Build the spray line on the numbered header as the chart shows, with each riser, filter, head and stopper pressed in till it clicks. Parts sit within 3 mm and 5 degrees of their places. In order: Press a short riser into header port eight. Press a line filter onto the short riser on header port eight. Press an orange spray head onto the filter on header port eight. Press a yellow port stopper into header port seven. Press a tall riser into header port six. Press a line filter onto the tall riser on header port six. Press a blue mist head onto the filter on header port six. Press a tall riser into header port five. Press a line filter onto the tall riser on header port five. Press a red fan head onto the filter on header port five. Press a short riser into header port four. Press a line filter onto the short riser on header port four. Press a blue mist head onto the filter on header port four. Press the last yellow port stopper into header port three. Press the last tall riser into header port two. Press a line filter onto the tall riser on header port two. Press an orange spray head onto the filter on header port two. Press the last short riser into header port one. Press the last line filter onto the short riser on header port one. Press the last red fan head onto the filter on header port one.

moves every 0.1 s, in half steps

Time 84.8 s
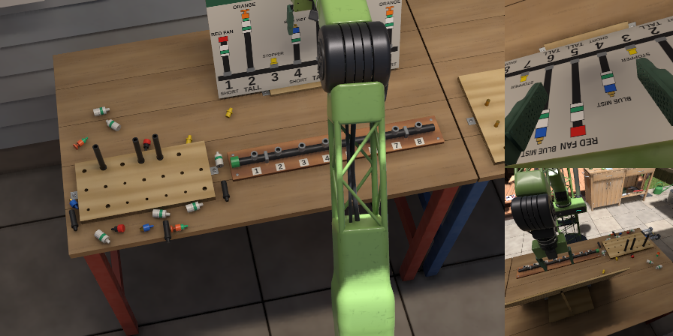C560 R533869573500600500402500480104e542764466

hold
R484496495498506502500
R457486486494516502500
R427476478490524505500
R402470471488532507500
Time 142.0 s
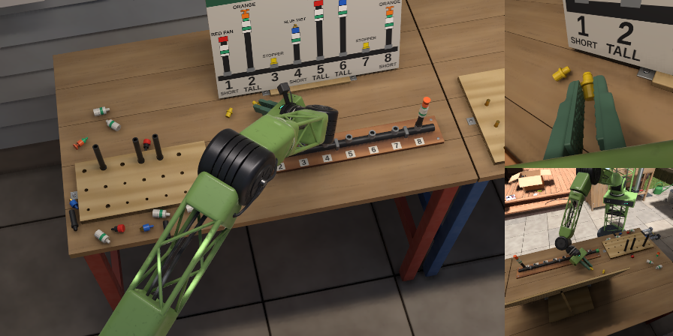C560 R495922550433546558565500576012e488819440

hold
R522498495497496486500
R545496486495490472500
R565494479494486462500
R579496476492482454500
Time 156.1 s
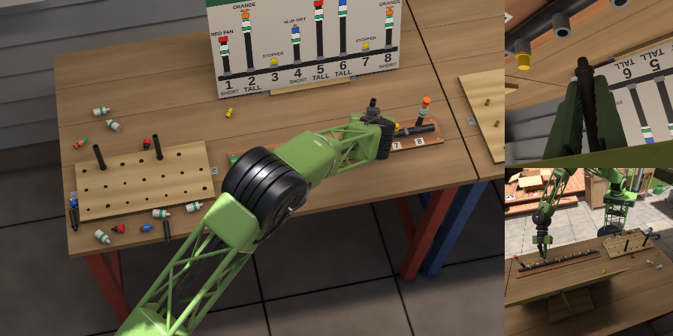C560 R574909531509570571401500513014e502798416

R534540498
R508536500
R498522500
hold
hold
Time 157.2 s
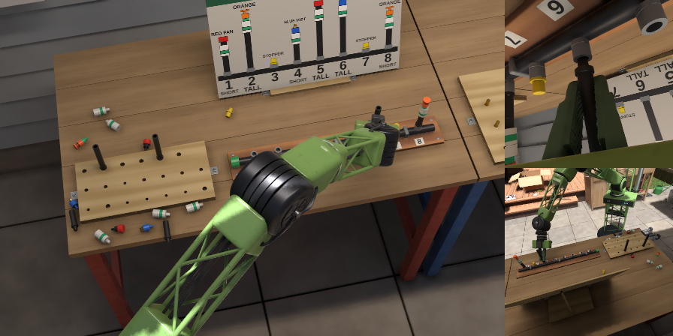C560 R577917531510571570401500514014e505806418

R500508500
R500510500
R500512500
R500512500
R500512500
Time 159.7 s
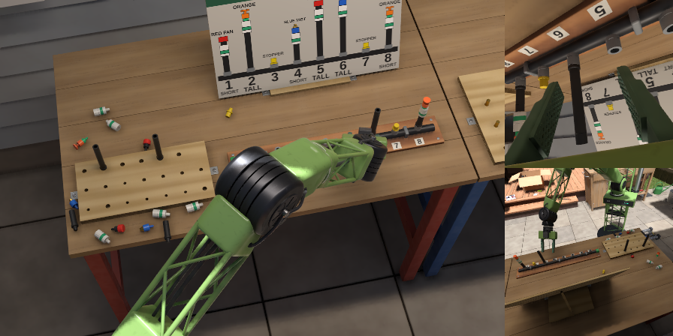C560 R565911514514573567401506513061e499789411

R395510443485496489500
R387518450483496487500
R383518454479494487500
R382520456477494489500
R382520456478494491500
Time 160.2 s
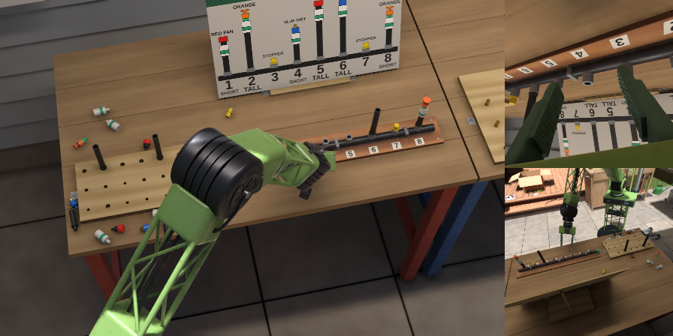C560 R535915501520581555402520507061e481773410

R384518458478492491500
R390516460478492493500
R402516465478494495500
R433512475484496497500
R461508486490498499500
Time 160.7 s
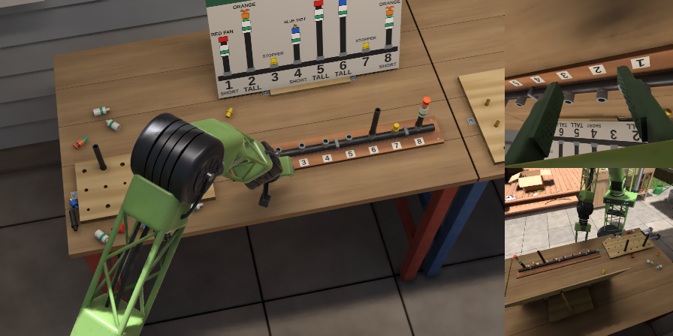C560 R511918492522588542403525497061e465764413

R471508489494498500500
R471506489494498500500
R471504489494498498500
R472504491494498498500
R473506489494498500500
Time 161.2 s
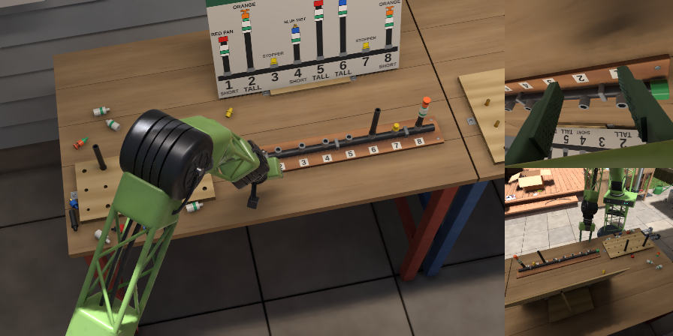C560 R504919489522590537404526494061e461763414

R475504489494498500500
R476502491494496500500
R463502486490496501500
R449504481486496503500
R443504481484494505500
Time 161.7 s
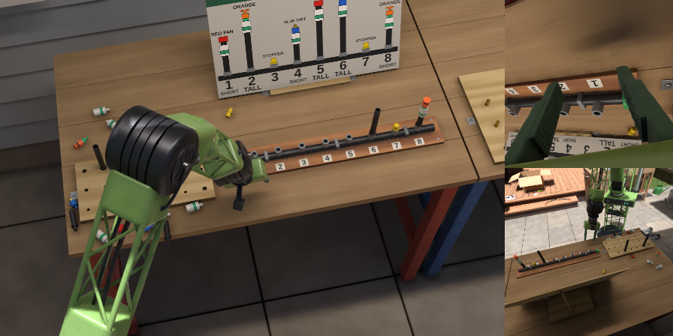C560 R494919486521593530404525489061e455761414

R443504479484492505500
R427506474480490507500
R416506470478490509500
R414508468479490511500
R408510467477488513500
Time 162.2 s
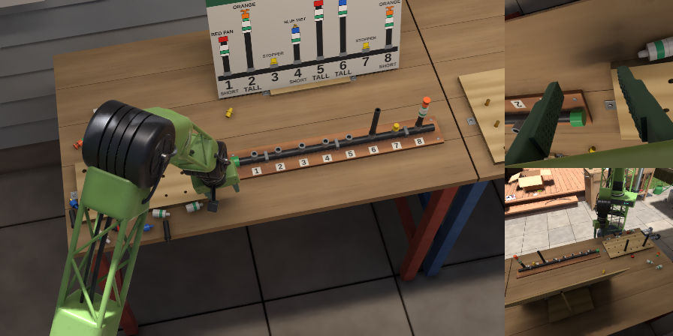C560 R476921479513598516404516478061e445758416

R404516467475486515500
R419520474479486515500
R439522481485490513500
R465516490490496509500
R488508497496498504500
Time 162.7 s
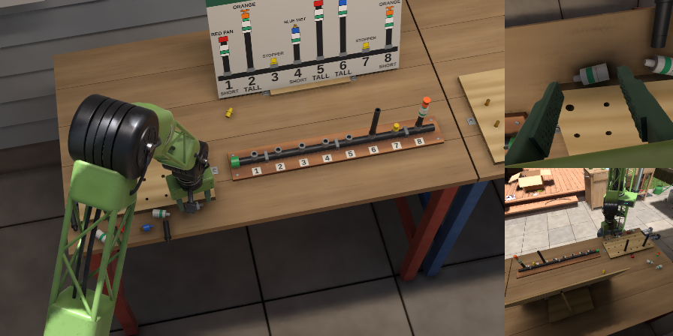C560 R456926473500600500406500467061e438760421

hold
hold
R500518500500500500494
R502536500
R502544500
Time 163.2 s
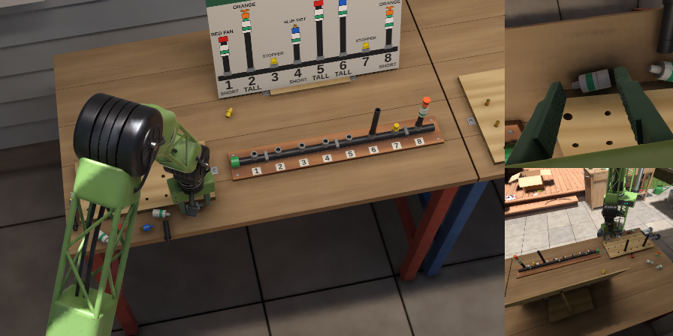C560 R457931473500600500406500466055e439763423

R500540498
R500528500
R500516500
hold
R500502500
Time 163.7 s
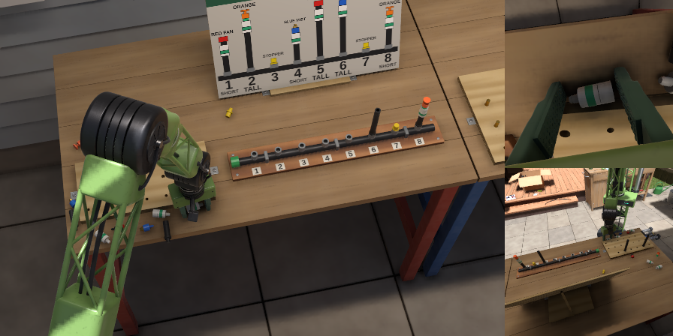C560 R456936472500600500406500466055e441767427

R500502502500502500460
R500502502500502500460
R500502500500500500460
R500500500500500500460
R500500500500500500490
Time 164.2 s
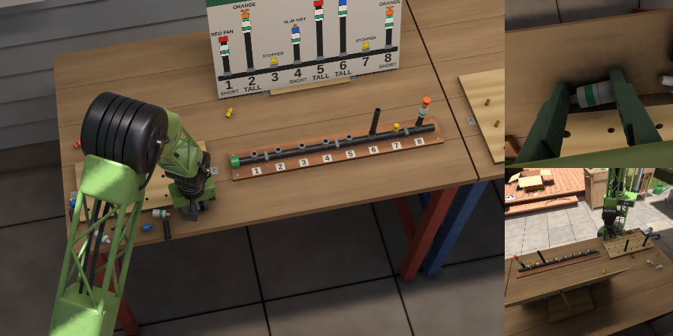C560 R457936472500600500406500467044e441768427

R500500500500500500490
R500498500500500500490
R500488500
R500478500
R500464500
R500456500
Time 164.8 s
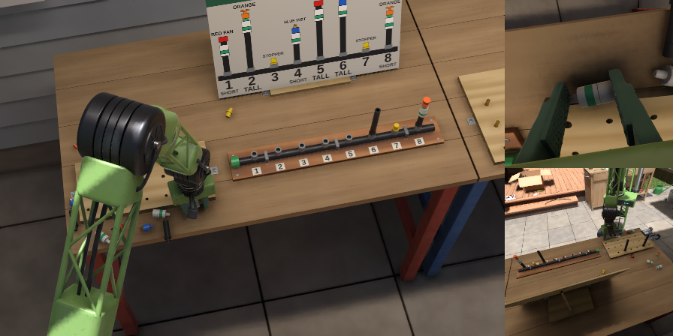C560 R457932473500600500406500467044e440764425

R500470498
R500492500
hold
hold
R524494501500510500500
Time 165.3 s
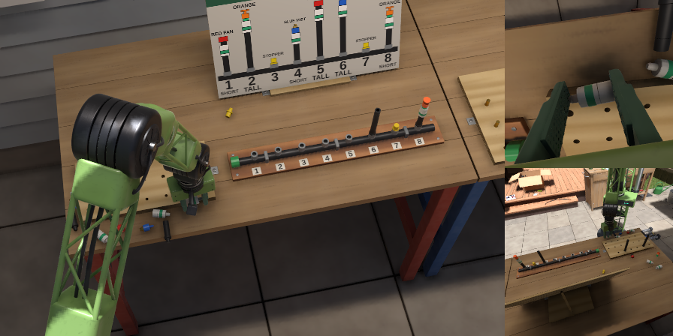C560 R457928472500600500406500467044e439762422

R550490501500524500500
R572486504500534500500
R583488510500542500500
R585500512500544500500
R575512514500542500500
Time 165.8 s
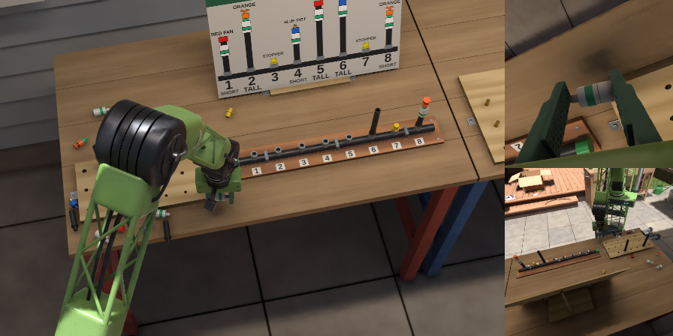C560 R476925474499600500400499500044e451763419

R545532520500534498500
R517544519500522498500
R503544512500510500500
R500536504
R500520502
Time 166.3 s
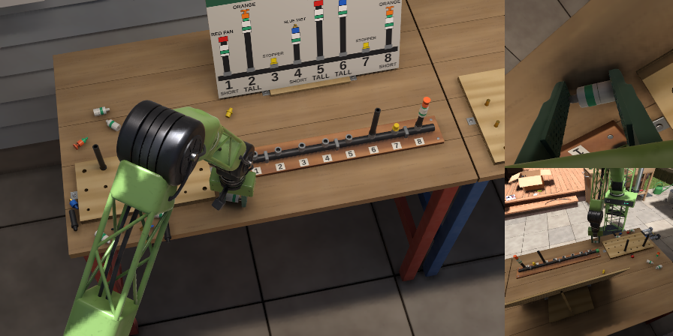C560 R482935478499600500402500518044e457772425

hold
hold
hold
R500500500500500500511
hold
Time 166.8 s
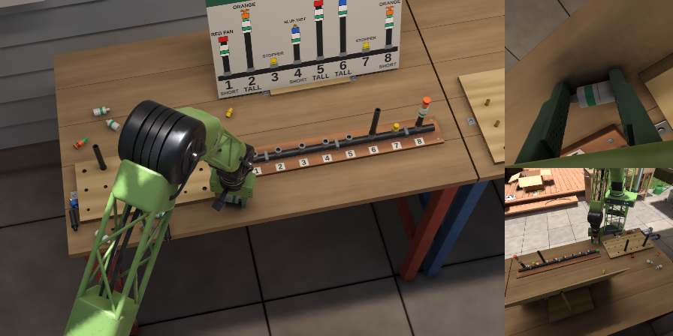C560 R482936478499600500402500518044e457773426

hold
hold
R500498500
R500478500
R500458500500498500482
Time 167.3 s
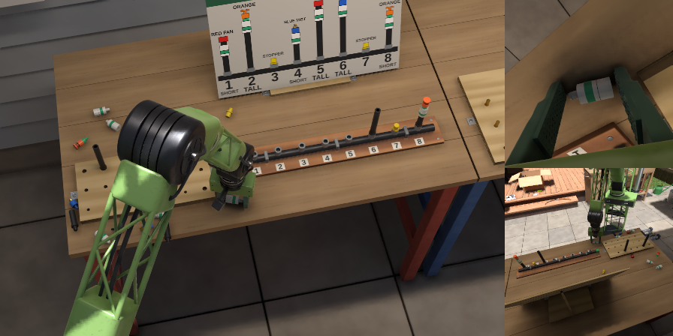C560 R482934478500600500402500518055e456771425

R500450498500490498500
R500454498496480496500
R500462498494466492500
R500474500491454490500
R498486498489448491500
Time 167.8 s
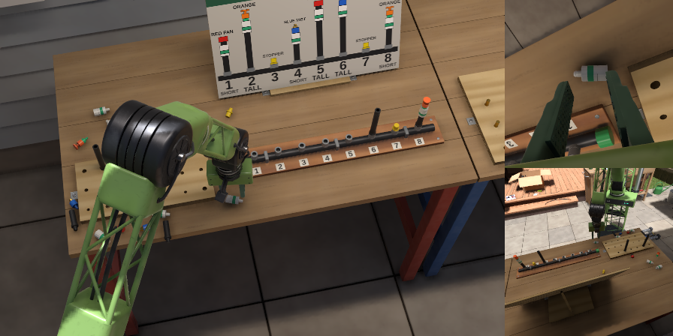C560 R482923477505600496400505492037e451764420

R500494500489448491500
R502498500489448491500
R500502500487448491500
R500506500487448491500
R502506502487448491500
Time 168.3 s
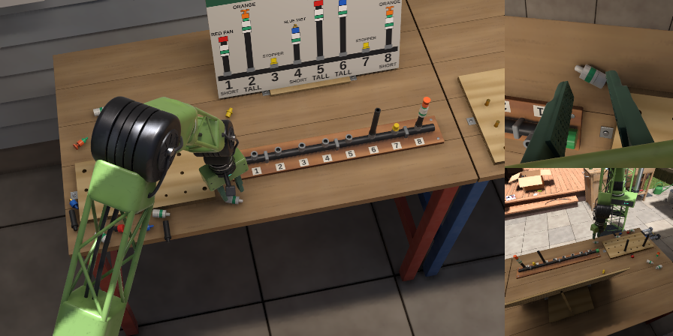C560 R482923477517598491418509444037e446765423

R502504504488448493500
R500506506488448493500
R502506504487448491500
R502506504487448491500
R500506506490454493500
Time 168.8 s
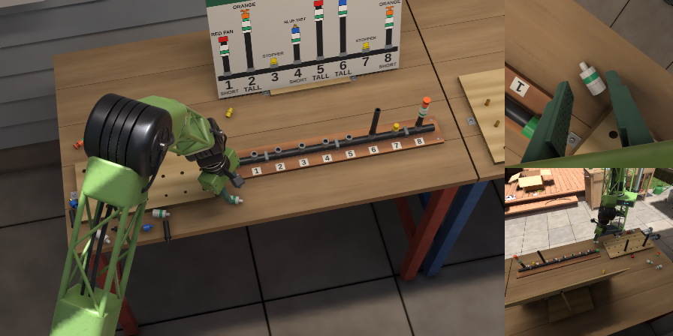C560 R483924479529595491456505410037e443766426

R500506506490460495500
R500504504492468496500
R500504502494478496500
R502502500496488498500
hold
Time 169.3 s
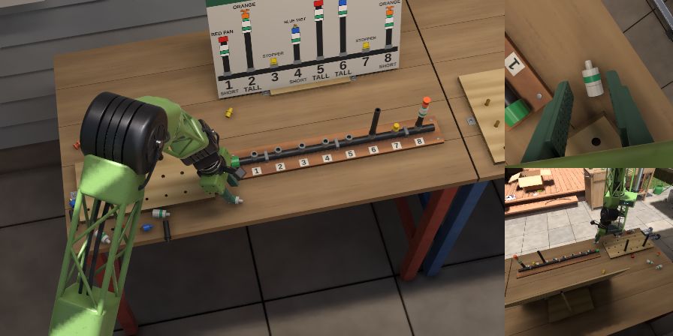C560 R482925480535594493482500402037e441767427

hold
hold
R498518498500500498494
R498536496
R500544500500498498500
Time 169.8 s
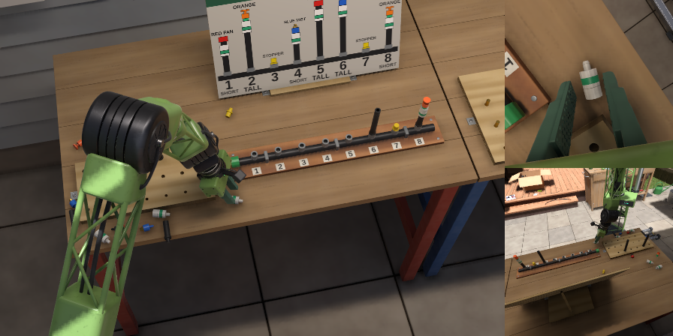C560 R482929479535593493482499402031e441770429

R502538500
R500528500
R500516500
R500504500
hold
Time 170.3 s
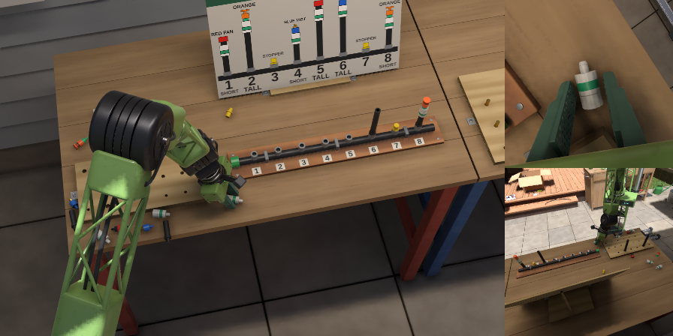C560 R483936479536593493483500402031e442774433

R500502500502500500469
hold
hold
hold
R500498500
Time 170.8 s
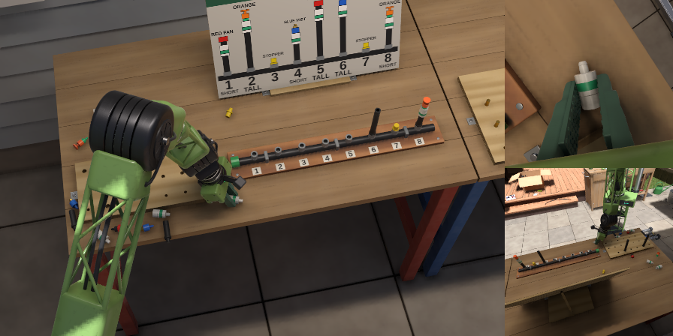C560 R483936479536593494483501401020e443774433

R500488500
R500474500
R500452498
R500440498
R500458500
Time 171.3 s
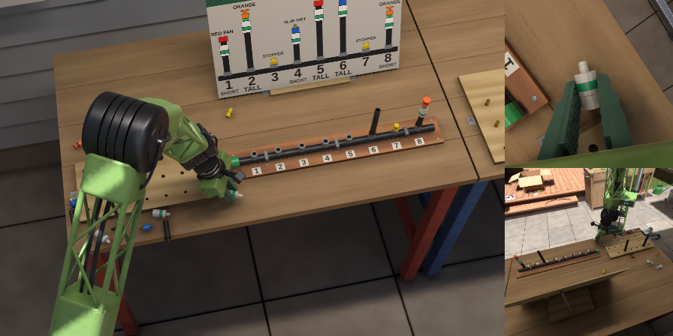C560 R483926479536593494483501402020e441767427

hold
R500502502
hold
hold
R500500500
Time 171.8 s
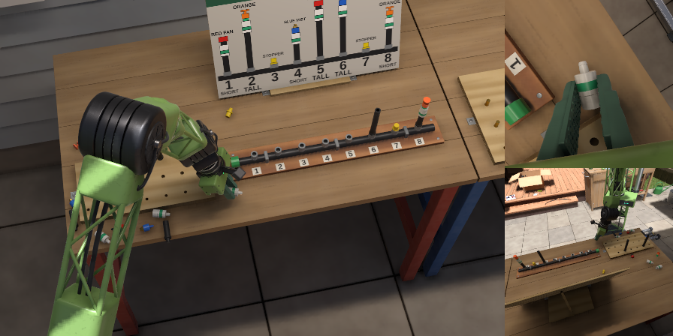C560 R483925479536593494483501402020e440766427

R508496506504504502500
R525492515516512503500
R545486524528520507500
R560478533538526508500
R570472540545530510500
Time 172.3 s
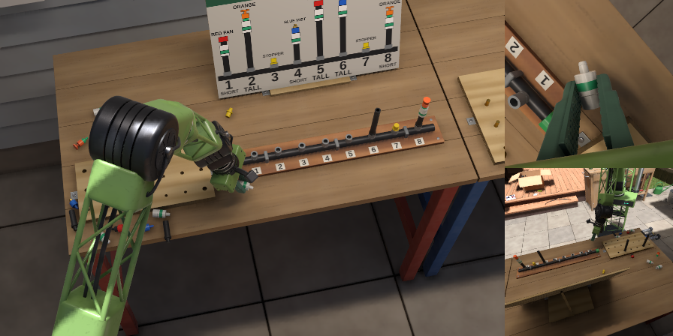C560 R492922484532594507468518407020e447764422

R572470544547532512500
R576470544547532514500
R578468546545532514500
R574466544541528514500
R562470537535522512500
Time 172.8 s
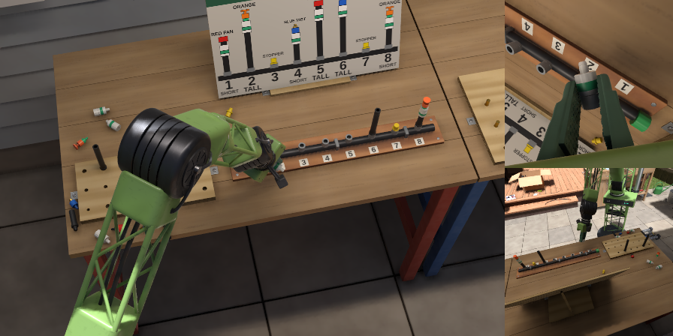C560 R512913496527589537440546435020e461763414

R556472531531520512500
R558470533531520514500
R572464538535524518500
R582458546541528524500
R589452547543528526500
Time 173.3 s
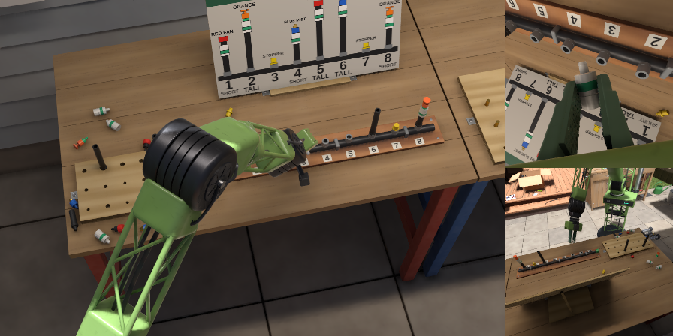C560 R530904506525577558420550467020e472766410

R593448549543528526500
R595448549543528526500
R597448549543528528500
R597446547544526530500
R596450545542526530500
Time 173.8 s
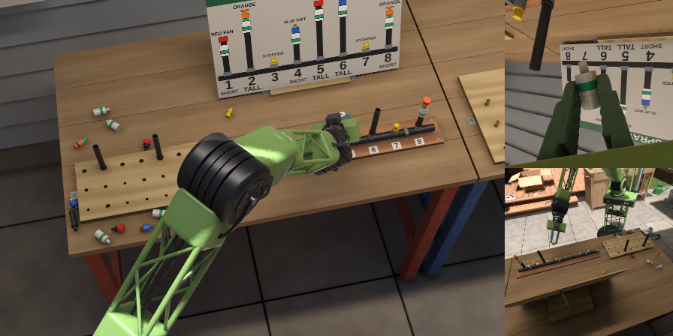C560 R556890520525557579405531508020e486773407

R594456543542524530500
R586464540539522528500
R572482532531518522500
R551502523523514517500
R527522513513508509500
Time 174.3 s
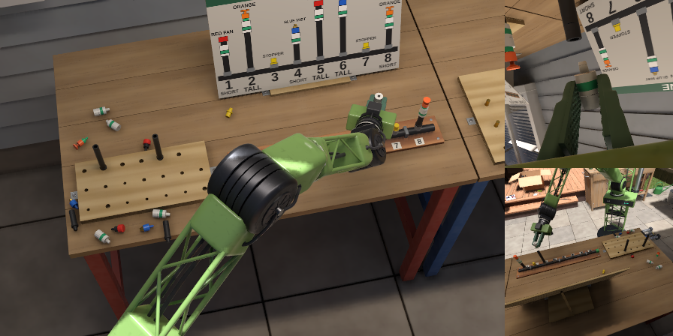C560 R577883529529538588405501531020e497785409

R508532504504502502500
hold
R498504500
hold
R500502500
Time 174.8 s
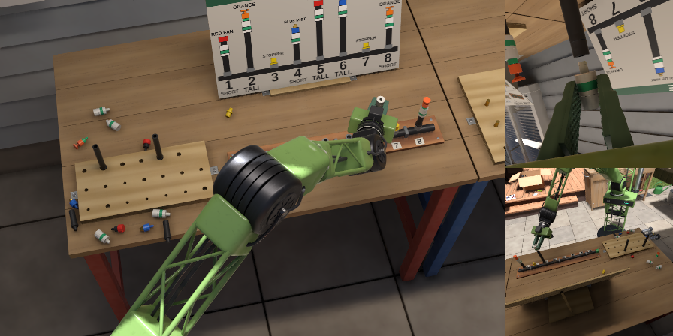C560 R578887530529536588405500531020e499788411

hold
hold
R500502500
R500504500
R500508500
R500510500
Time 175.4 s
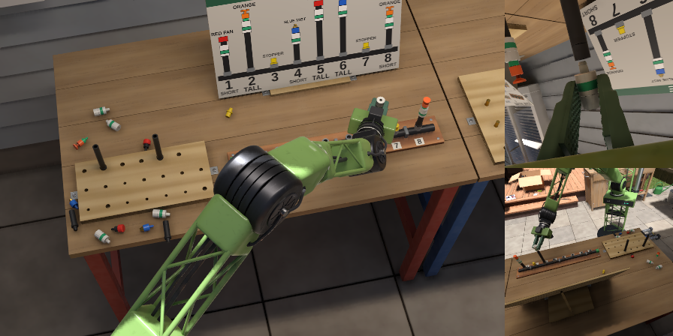C560 R578888530529536588405500531020e499789411

R500512500
R500512500
R500514500
R500512500
R500510500
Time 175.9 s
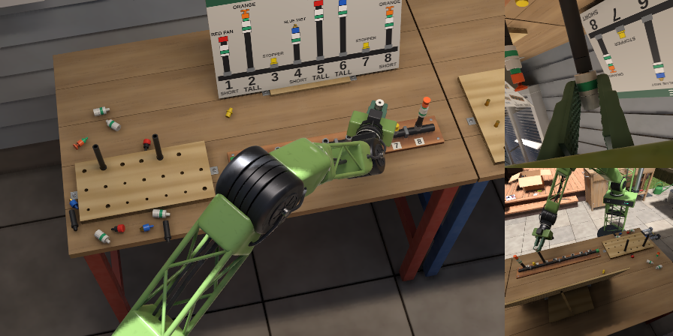C560 R578891530529536589405500531020e500791412

R500516500
R500520500
R502526500
R502502502500500500500
R502502500498500502500
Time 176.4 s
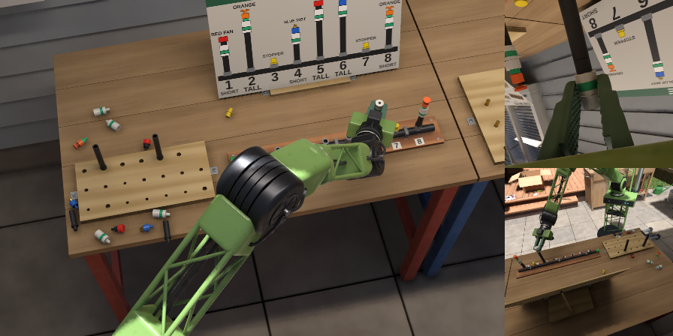C560 R578891530529535589405500531020e500791412

hold
hold
R500502500
hold
R500500500
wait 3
R500500500500500500517
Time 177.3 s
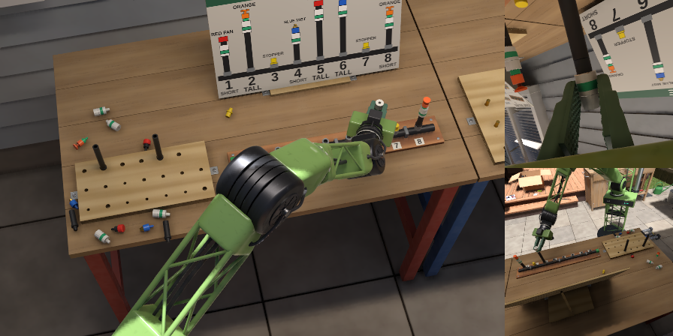C560 R578891530529536589405500531020e500791412

hold
hold
hold
hold
R497496486
